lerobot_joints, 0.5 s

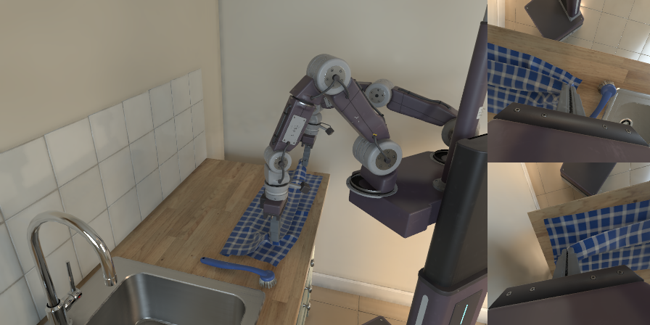R joints -30 65 51 1 58 -16, 527 88 83, 8 6 -99, -71 71 -1, 2. L joints 74 30 128 0 22 -30, 140 474 83, 0 0 -100, -70 71 0, 3. Torso joints 776. Camera -604 945 744, 81 -40 -43, -45 -89 -1
{"right_j1.pos": -30.0, "right_j2.pos": 64.8, "right_j3.pos": 51.4, "right_j4.pos": 0.9, "right_j5.pos": 57.9, "right_j6.pos": -15.5, "right_grip.pos": 2, "left_j1.pos": 74.5, "left_j2.pos": 29.5, "left_j3.pos": 128.2, "left_j4.pos": 0.2, "left_j5.pos": 22.4, "left_j6.pos": -30.0, "left_grip.pos": 2, "t1.pos": 775.9}

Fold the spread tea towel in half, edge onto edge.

{"right_j1.pos": -29.1, "right_j2.pos": 61.3, "right_j3.pos": 59.5, "right_j4.pos": -0.1, "right_j5.pos": 56.7, "right_j6.pos": -16.0, "right_grip.pos": 1, "left_j1.pos": 79.5, "left_j2.pos": 28.7, "left_j3.pos": 132.5, "left_j4.pos": 2.5, "left_j5.pos": 21.0, "left_j6.pos": -37.4, "left_grip.pos": 4, "t1.pos": 775.9}
